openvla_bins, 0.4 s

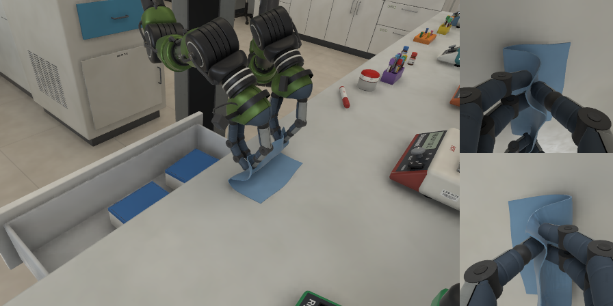R 46 17 635, 10 87 48, -77 -23 60, 0, tips 0 0 145, 12 11 147, -12 11 147. L 122 -40 718, -10 94 32, 77 27 -58, 0, tips 0 3 146, 12 -13 146, -12 -7 148. Camera 616, 7 -80 -60

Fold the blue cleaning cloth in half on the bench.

136 154 136 128 128 128 0 128 128 128 128 128 128 128 128 128 137 153 136 129 128 129 0 128 128 128 128 128 129 128 128 128
